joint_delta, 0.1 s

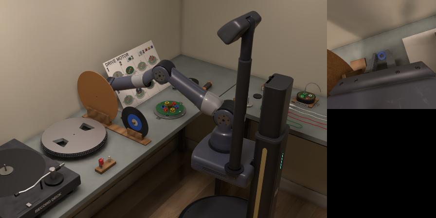R joints -8 69 40 -14 38 -158, 819 75 18, 57 -7 -82, -10 -99 1, 24. Torso joints 428. Base. Camera -624 1637 1261, 46 -72 -51, -84 -54 0

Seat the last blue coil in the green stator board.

R499491509499501501492
